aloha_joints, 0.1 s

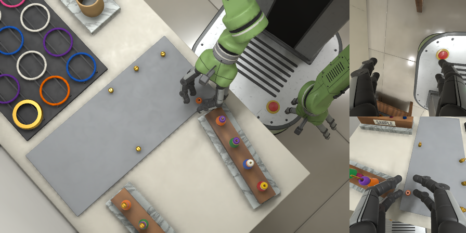R joints -46 -46 41 121 120 105 -83, 375 -57 846, 64 1 -77, 1 -100 0, 22, tips 18 -19 147, 18 19 147, -18 19 147, -18 -19 147. L joints -8 -26 6 59 150 50 -81, 139 239 393, -2 20 -98, 0 -98 -20, 126, tips 18 74 147, 18 -74 147, -18 -74 147, -18 74 147. Torso joints 635. Base. Camera 589 38 2146, -11 -9 -99, -59 81 0
[-0.148, -0.452, 0.100, 1.025, 2.615, 0.866, -1.420, 1.00, 0.018, 0.074, 0.147, 0.018, -0.074, 0.147, -0.018, -0.074, 0.147, -0.018, 0.074, 0.147, -0.803, -0.796, 0.719, 2.115, 2.092, 1.827, -1.453, 0.18, 0.018, -0.019, 0.147, 0.018, 0.019, 0.147, -0.018, 0.019, 0.147, -0.018, -0.019, 0.147, 0.635, 0.000, 0.000, 0.000]

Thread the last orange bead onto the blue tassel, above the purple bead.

[-0.148, -0.452, 0.100, 1.024, 2.615, 0.866, -1.419, 1.00, 0.018, 0.074, 0.147, 0.018, -0.074, 0.147, -0.018, -0.074, 0.147, -0.018, 0.074, 0.147, -0.798, -0.793, 0.704, 2.112, 2.104, 1.805, -1.440, 0.17, 0.018, -0.019, 0.147, 0.018, 0.019, 0.147, -0.018, 0.020, 0.147, -0.018, -0.020, 0.147, 0.635, 0.000, 0.000, 0.000]
